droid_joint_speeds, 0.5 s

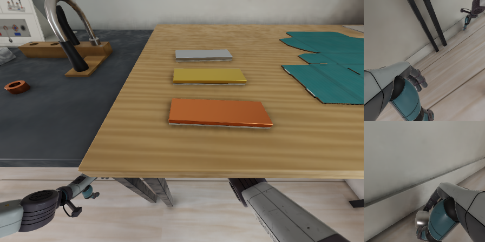R joints 80 6 -27 37 -24 -33 106, 1008 -202 46, 40 29 -87, 59 -81 0, 24, tips 21 27 153, 23 88 155, 9 55 80. L joints 52 90 -64 128 -12 -36 96, 490 418 257, 1 0 -100, -100 8 -1, 60, tips 21 -17 153, 34 -98 154, 9 -98 155. Torso joints 25. Base. Head 0 50. Camera 342 0 945, 64 0 -77, 0 -100 0

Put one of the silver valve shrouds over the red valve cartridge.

[-0.35, 0.20, -0.03, 0.81, 0.20, -0.40, -0.16, 0.92, 0.000, 0.000, 0.000, 0.000, 0.000, 0.000, 0.000, 0.002, -0.003, 0.00, 0.00, 0.00, 0.00, 0.00, 0.00, 0.00, 0.49, 0.000, 0.000, 0.000, 0.000, 0.000, 0.000, 0.000, 0.000, 0.000, 0.003, 0.000, 0.000, 0.000, 0.00, 0.00]
